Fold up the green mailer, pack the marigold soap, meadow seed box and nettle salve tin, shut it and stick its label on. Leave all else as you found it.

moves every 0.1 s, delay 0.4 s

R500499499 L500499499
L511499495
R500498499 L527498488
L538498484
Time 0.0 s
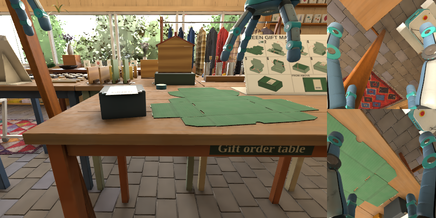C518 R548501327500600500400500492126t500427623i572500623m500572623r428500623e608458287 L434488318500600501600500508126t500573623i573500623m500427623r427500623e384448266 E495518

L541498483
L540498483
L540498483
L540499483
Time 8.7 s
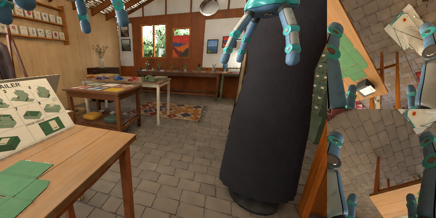C518 R549502327500600501400500492126t500427623i572500623m500572623r428500623e605474289 L469489304500600501600500508126t500573623i573500623m500427623r427500623e404454277 E495518

L500498500 B561447524
B561448524
B559449525
R500498498 B555450525
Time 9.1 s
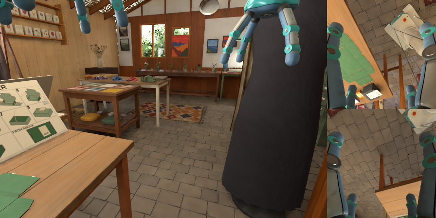C518 R549502327500600501400500492126t500427623i572500623m500572623r428500623e605474289 L469489304500600501600500508126t500573623i573500623m500427623r427500623e404454276 E495518

B547451525
B537452526
B526452526
R500497496 B514452526
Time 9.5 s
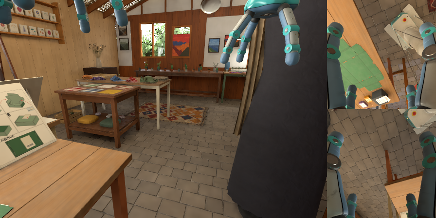C519 R549502327500600500400500492126t500427623i572500623m500572623r428500623e605474288 L469489304500600501600500508126t500573623i573500623m500427623r427500623e404453276 E495518

B504452528
B499452534
B496454527
L499500500 B496457516
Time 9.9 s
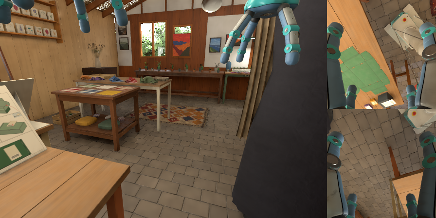C519 R549502327500600500400500492126t500427623i572500623m500572623r428500623e605474288 L469489304500600501600500508126t500573623i573500623m500427623r427500623e404453275 E495518

B497458522
B497458540
B496459551
R496498498 L496499498 B496462548
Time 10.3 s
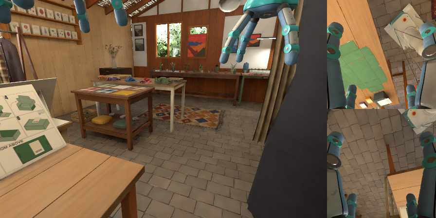C518 R548502327500600501400500492126t500427623i572500623m500572623r428500623e605474289 L469489304500600501600500508126t500573623i573500623m500427623r427500623e404453276 E495518

R501499500 B497465550
B497466562
R498499500 B497468571
B497471568
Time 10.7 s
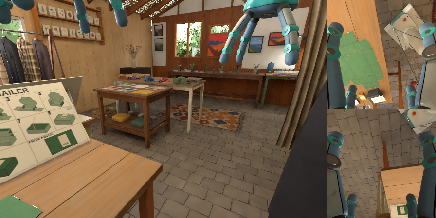C518 R548502327500600500400500492126t500427623i572500623m500572623r428500623e605474289 L469489304500600501600500508126t500573623i573500623m500427623r427500623e404454276 E495518

L500498499 B498475568
B499477573
R499499501 B499479579
B499482582
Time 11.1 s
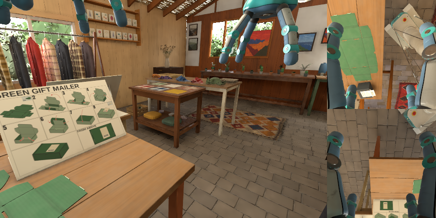C518 R548502327500600500400500492126t500427623i572500623m500572623r428500623e604474289 L469489304500600501600500508126t500573623i573500623m500427623r427500623e404454276 E495518

L499499498 B500486576
B501489572
B502491573
B503493572
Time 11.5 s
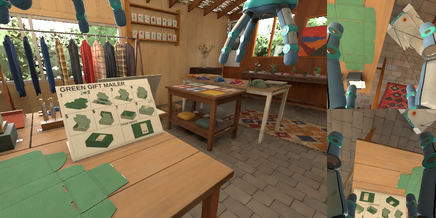C518 R548502327499600500400500492126t500427623i572500623m500572623r428500623e604474289 L469489304500600501600500508126t500573623i573500623m500427623r427500623e403454276 E495518

B503495567
B503498559
B503500550
B503502543
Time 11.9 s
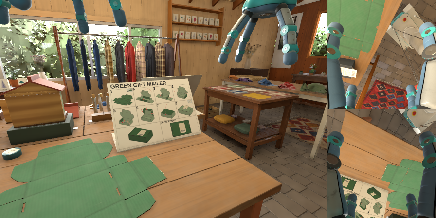C518 R548502327500600500400500492126t500427623i572500623m500572623r428500623e604474289 L468489304500600501600500508126t500573623i573500623m500427623r427500623e403454276 E495518

B502503535
R501499499 B502505526
B502506516
R502498497 L502498499 B501507507
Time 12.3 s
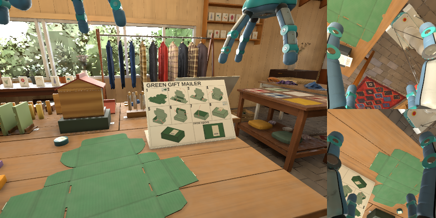C518 R548502327500600500400500492126t500427623i572500623m500572623r428500623e604474289 L468489304500600501600500508126t500573623i573500623m500427623r427500623e403454276 E495518

hold
hold
hold
hold
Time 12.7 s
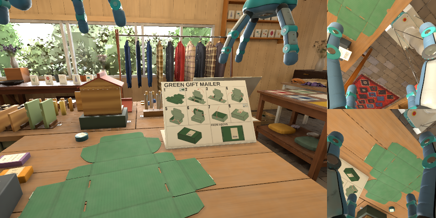C518 R548502327500600500400500492126t500427623i572500623m500572623r428500623e604474289 L468489304500600501600500508126t500573623i573500623m500427623r427500623e403454276 E495518

B500500500 E500501
E504517
E510544
E517573
